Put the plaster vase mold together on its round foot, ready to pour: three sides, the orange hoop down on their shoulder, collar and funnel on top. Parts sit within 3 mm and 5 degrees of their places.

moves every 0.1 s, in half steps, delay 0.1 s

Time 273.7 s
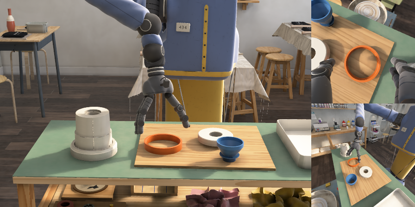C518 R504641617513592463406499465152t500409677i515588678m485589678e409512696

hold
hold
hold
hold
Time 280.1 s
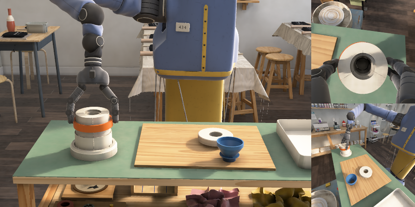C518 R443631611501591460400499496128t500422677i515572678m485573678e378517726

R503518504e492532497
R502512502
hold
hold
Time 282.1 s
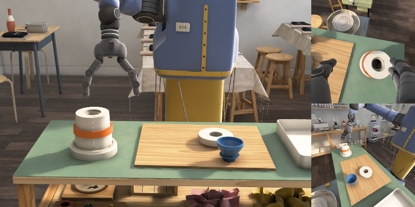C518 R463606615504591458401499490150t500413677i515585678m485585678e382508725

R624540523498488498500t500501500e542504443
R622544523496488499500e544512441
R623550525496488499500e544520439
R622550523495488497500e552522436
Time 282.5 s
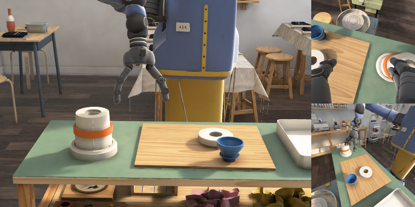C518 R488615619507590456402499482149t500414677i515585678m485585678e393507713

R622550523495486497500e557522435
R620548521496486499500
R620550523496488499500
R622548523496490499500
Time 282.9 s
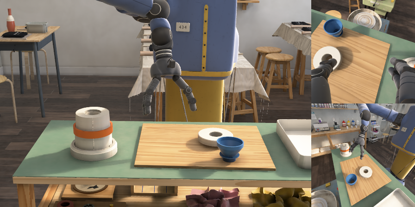C518 R513626623512588454404499473148t500414677i515585678m485585678e407510698

R622548523496490499500e582530434
R618546522496490499500e586530437
R610544521496492499500e583532444
R598540518496494499500e574528453
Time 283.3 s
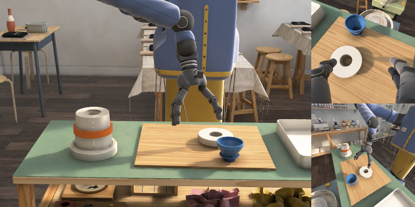C518 R539636628515587453406499467148t500414677i515585678m485585678e426515684

R571530514498496498500
R546516510
R521506507
R507500503
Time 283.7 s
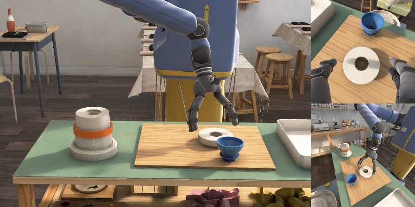C518 R552642630517586452406499465148t500414677i515585678m485585678e440519676

hold
hold
R504512497t500504500i500496500m500496500
R505526493t500505500i500495500m500495500
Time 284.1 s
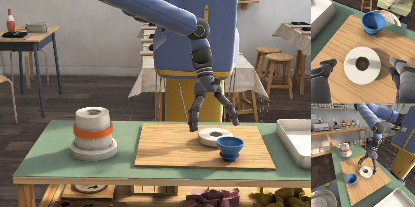C518 R552642630517586452407499465148t500414677i515585678m485585678e441520676

R505536493498502498500m500495500
R503534495t500503500i500496500m500496500
R502528502t500502500i500496500m500496500
R502516502500500500500t500502500i500496500m500496500
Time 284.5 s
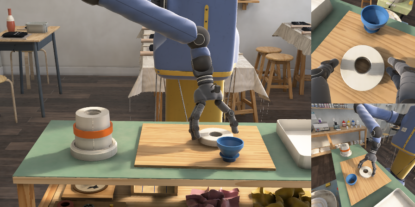C518 R552650629517586452406500465136t500420677i515579678m485578678e441525674

R502508502t500503500i500496500m500496500
R502502502t500503500i500496500m500496500
Rt500503500i500496500m500496500
Rt500503500i500496500m500496500
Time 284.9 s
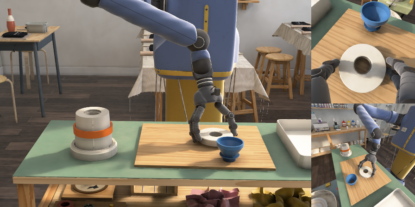C518 R552652629517586452406500465128t500423677i515574678m485574678e441527674

Rt500503500i500496500m500496500
Rt500503500i500496500m500496500
Rt500499500i500496500m500501500
Rt500502500i500498500m500498500
Rt500509501i500494501m500493501
Rt500517502i500489502m500487502
R502496502t500517502i500487502m500487502
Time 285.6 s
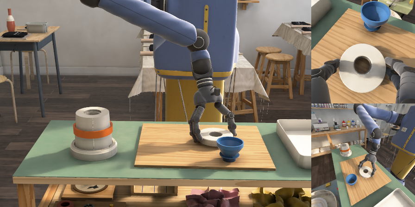C518 R552652629518586452406500465121t500427677i515570678m485570678e441528674

R502482502t500518501i500486501m500485501
R496466501
R471442498500502500500
R443428494e439454539
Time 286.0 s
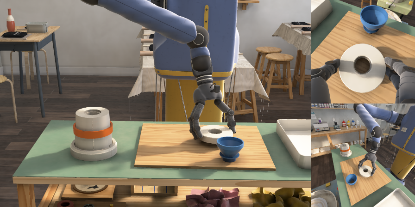C518 R551648629517586452406500466119t500427677i515569679m485569678e441525674

R412426490500506500500e421454552
R393434485500510500500e409464559
R385444486500512500500e406474564
R384446482500514502500
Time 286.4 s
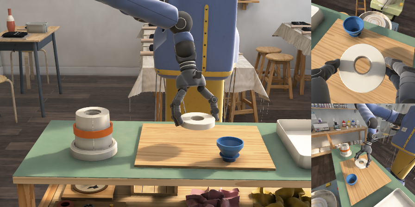C518 R532634626515586451404500471119t500427677i515569679m485569678e425516684

R382450482500516502500
R380452483500518502500
R381452485500518502500e425486569
R383452484500518502500e431486568
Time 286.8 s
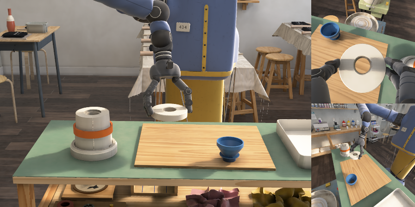C518 R506624622509586450402500482119t500427677i515569679m485569678e406512698

R381452485500518502500e433490570
R382454482500516502500e435498568
R380452481500512502500e432502574
R380454483500508502500e436506574
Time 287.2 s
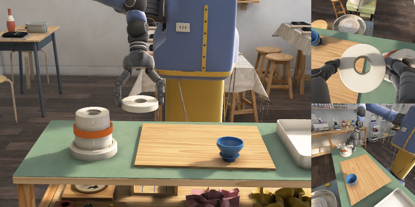C518 R481615617503586449400500493119t500427677i515569679m485569678e392509713

R376460483e436512576
R379470485e440518573
R387490486e446528564
R405510487e458534548
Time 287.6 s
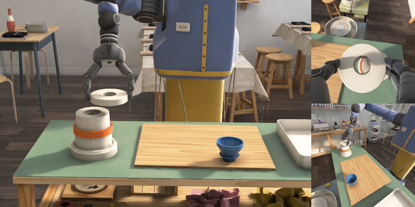C518 R455608614502586449400499495119t500427677i515569679m485569678e379511728

R438524491e472530528
R475524497e485522510
R498514502e494514501
Re496510501
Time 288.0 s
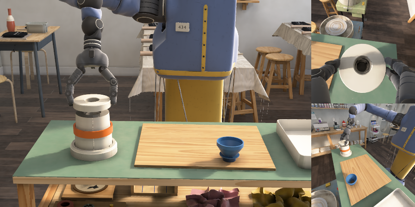C518 R443613611502586449400499495119t500428677i515569679m485569678e373516735

hold
hold
R502504502498500498500
R502512500
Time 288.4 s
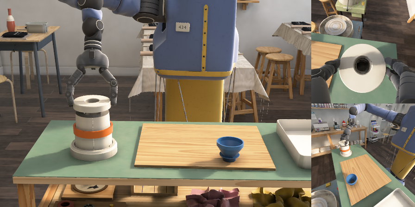C518 R443614612501586449400499496119t500428677i515569679m485569678e373517735

R502516502
R502512502
R502510502
R502508502
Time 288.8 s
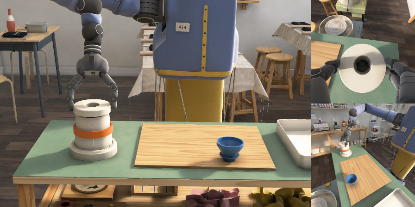C518 R443618611502586448400500495119t500428677i515569679m485569678e372519735

hold
R503498504
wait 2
Rt500513502i500490501m500489501
Rt500504501i500497501m500496501
R502496502t500499500i500501500m500501500
R502494502t500498500i500502500m500502500
R502484502t500497500i500503500m500503500
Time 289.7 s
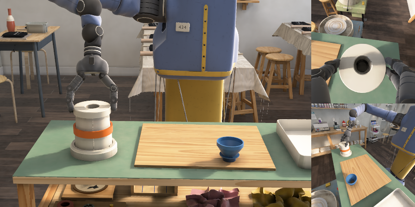C518 R443619612502586448400500496121t500426677i515570679m485570678e372520734

R504468501t500496500i500504500m500504500e501488506
R512440500498498500500t500494500i500507500m500507500e505474507
R528416496t500496500e510466503
R561418489496496499500e524464482
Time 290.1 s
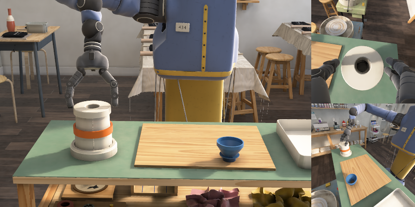C518 R443613611502585448400500495131t500421677i515574679m485575678e372517735

R594434483496494499500e537466460
R614466480494492499500t500501500e545476445
R622492479492492499500e548486437
R624510480492492497500e549498432
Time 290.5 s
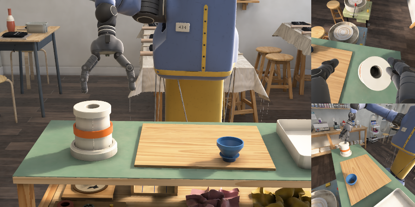C518 R460600608505584445400500491136t500419677i515578679m485578678e380509728

R623520483492490497500e547508433
R621526483492490497500e547516435
R621526483489490495500e549520434
R623526483489490495500e551522434
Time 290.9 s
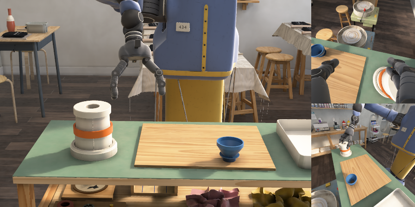C518 R486604604510580441401501485135t500420677i515578679m485578678e392508714

R620528481489490495500e553524436
R622530481489490495500e557528435
R621528481491490495500e560530437
R622526481491490495500e564530438
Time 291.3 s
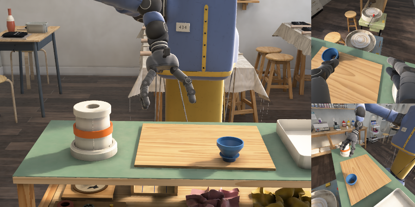C518 R511610600516576437402502478135t500420677i515578679m485578678e405511699

R622528481491490495500e566534440
R621528481491490495500e568536442
R619528481491492495500e571534445
R611526482493494495500
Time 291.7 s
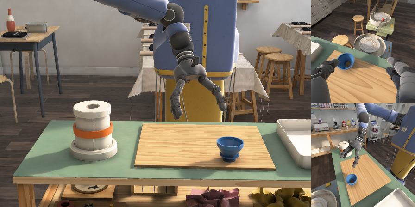C518 R537616595523572434404504471135t500420677i515578679m485578678e421516686

R597522486495494497500
R567512490496496499500
R542508494
R520500497498498498500
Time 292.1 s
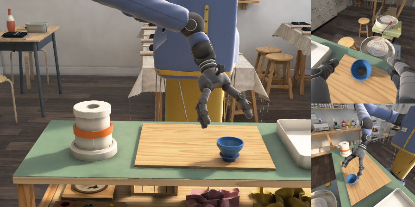C518 R557622592526570433405505468135t500420677i515578679m485578678e436521677

R508498501
hold
hold
R502508502t500504500i500497500m500497500
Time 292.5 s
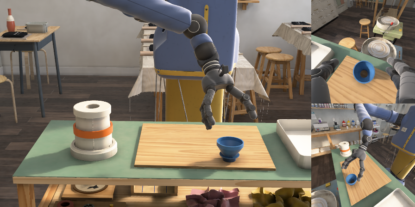C518 R559622592528569433406505467135t500420677i515578679m485578678e437522677

R502516502500502500500t500505500m500496500
R500524500i500497500
R500526500498502500500t500503500i500497500m500496500
R500530500t500502500i500497500m500496500
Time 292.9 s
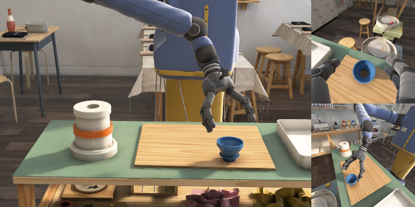C518 R559625591527569433406506468128t500425677i515575679m485575678e438524676

R500530500498502500500t500502500i500497500m500496500
R500532500t500502500i500497500m500496500e503522493
R500532500500502500500t500503500i500496500m500496500
R502530500t500503500m500496500
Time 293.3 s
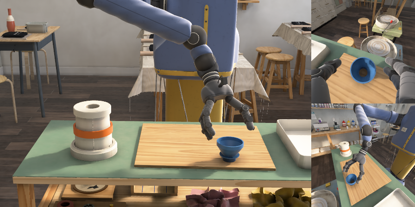C518 R559632591526568432405505469121t500427677i515572679m485571678e438528675

R502530502t500503500i500496500m500496500
R503526504t500503500i500496500m500496500
R503524504t500503500m500495500
R502518502t500503500i500496500m500495500
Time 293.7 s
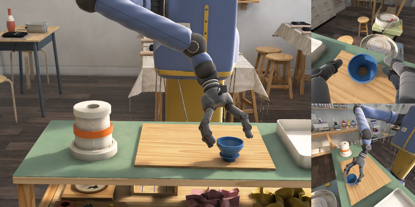C518 R558639591526568432405505469114t500431677i515567678m485566678e439533673

R502514502t500503500i500496500m500495500
R502508502t500503500i500496500m500495500
R502504502t500503500i500496500m500495500
R502500502t500504500i500496500m500495500
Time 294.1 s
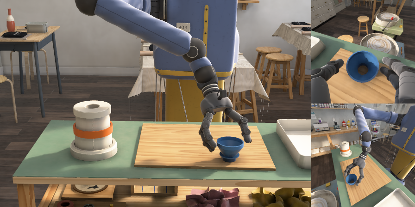C518 R558642591526568432405505469105t500434677i515563678m485561678e439535673

Rt500504500i500496500m500495500
Rt500504500i500496500m500495500
Rt500504500i500496500m500495500
Rt500504500i500496500m500495500
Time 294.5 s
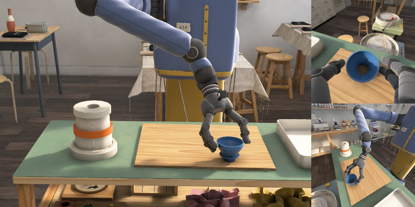C518 R558643591526568432405505469096t500438677i515559678m485555678e439535673

Rt500504500i500496500m500495500
R502498502t500504500i500496500m500495500
Rt500504500i500495500m500495500
Rt500504500i500495500m500495500
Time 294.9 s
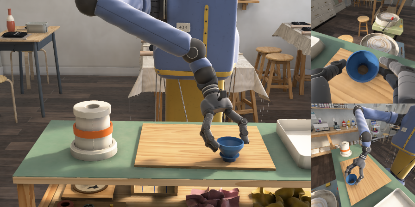C518 R558643591526568432405505469087t500443677i515554678m485549678e439535673

Rt500505500i500495500m500495500
Rt500499500i500495500m500499500
Rt500502500i500499500m500499500
Rt500506500i500496500m500496500
Rt500512499i500494499m500493499
R502494502t500513499i500492499m500491499
R502482502i500491499m500490499
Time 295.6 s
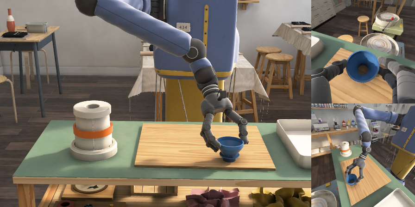C518 R558643591526568432405505469080t500446677i515550678m485546678e439535673

R499466504t500512499
R477446507500502500500i500491499
R449430513500506500500
R418428518500508500500e435452542
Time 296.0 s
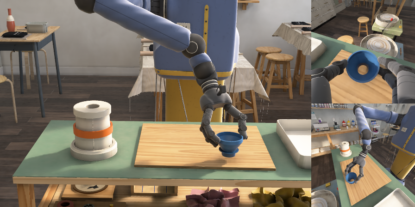C518 R557637591526568432405505470078t500447676i515550678m485546678e437532674

R402436522500510500500e426454549
R392444523500514502500
R388446522500516502500
R386450522500516502500
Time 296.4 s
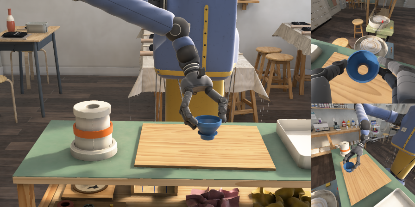C518 R537623595521568429403506477078t500447676i515549678m485546678e422521684

R386452524502518502500e426472561
R386454524502520500500e432470562
R386452524500520502500e434474564
R386454524500520502500e437478566
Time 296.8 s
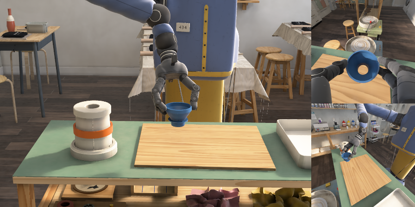C518 R512613600512568428401506489078t500447676i515549678m485546678e406515697

R386452524502520502500e437480568
R386454524502520502500e439484569
R386454522500518502500e441488571
R384454523500518502500e440492575
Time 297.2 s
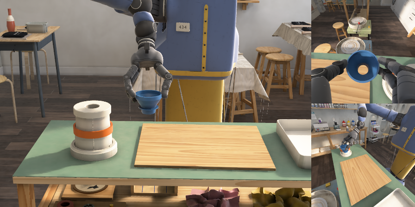C518 R488604604503568427400506502078t500446676i515549678m485546678e393510711

R384454525502518502500e440496577
R386462524502516502500e442506577
R384472525500516502500e443514579
R394492523500512500500e446522574
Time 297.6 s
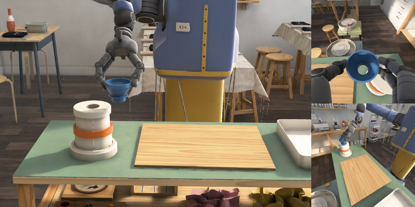C518 R463596609494569428401506514078t500447676i515549678m485546678e380509727

R412512521500510500500e454532559
R445524512500506502500
R478526505500504502500
R498514502
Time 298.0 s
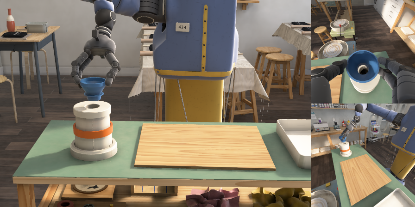C518 R444598612489569428402506520078t500447676i515549678m485546678e371514739

hold
R503496504
hold
hold
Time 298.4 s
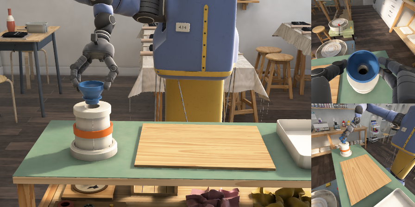C518 R443600612488569428402505521078t500447676i515549678m485546678e371515739

hold
R504506499
R502516502
R502522502
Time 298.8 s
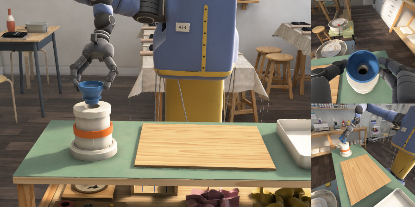C518 R443600612488569428402505521078t500447676i515549678m485546678e371515739

R502522502
R502518502
R502516502500500498500
R502512502
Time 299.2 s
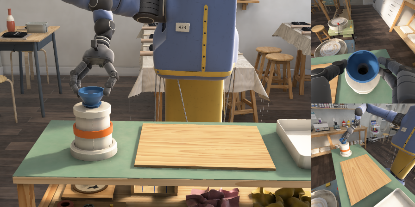C518 R443606612488569428402505521078t500446676i515549678m485546678e370518738

R502506502500500500500
hold
hold
Rt500506500i500496500m500495500
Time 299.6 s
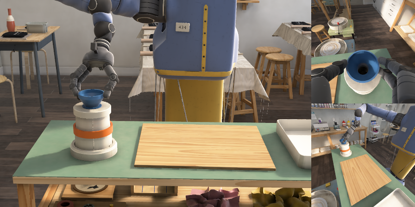C518 R443608612488569428402506521078t500447676i515549678m485545678e370519738

Rt500499500i500499500m500499500
Rt500498500i500501500m500502500
Rt500497500i500503500m500503500
Rt500497500i500504500m500504500
Rt500493500i500508500m500512500
Rt500487500i500515500m500518500
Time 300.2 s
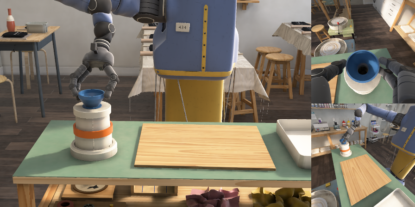C518 R443608612488569428402506521086t500443676i515553678m485549678e370519738

Rt500490500
Ri500508500
Rt500499500
hold
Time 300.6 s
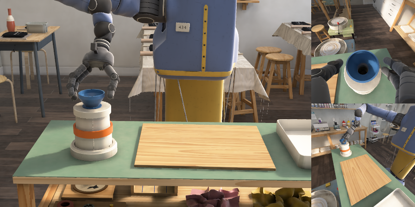C518 R443608612488569428402506521111t500432677i515566678m485566678e370519738

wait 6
R502494502
R502488502
R505480503
R503462506e499486510
R499436510e499474520
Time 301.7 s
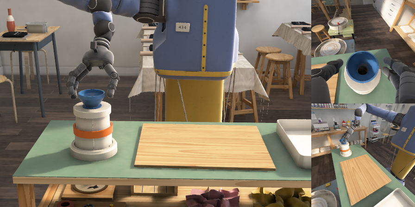C518 R443606612488569428402506521111t500432677i515566678m485566678e370519738

R492420527e490474540
R481420553
R469438577
R461456594
